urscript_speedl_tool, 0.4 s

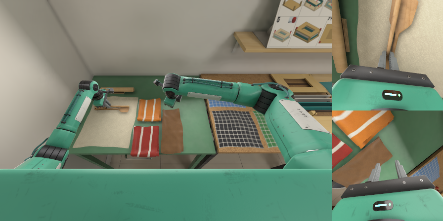R 42 573 455, 8 95 30, 40 -31 86, 44. L -391 696 522, 11 98 14, 0 14 -99, 10. Base. Head 0 55. Camera 1506, 0 82 57, 100 0 0

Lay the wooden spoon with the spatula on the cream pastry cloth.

speedl(in_tool([0.000, 0.000, 0.000, 0.00, 0.00, 0.00]), a=5) # right
rq_move(154) # right
speedl(in_tool([0.000, 0.000, 0.000, 0.00, -0.02, 0.00]), a=5) # left
rq_move(204) # left
set_base([0.000, 0.000, 0.000])
set_head([0.00, 0.00])
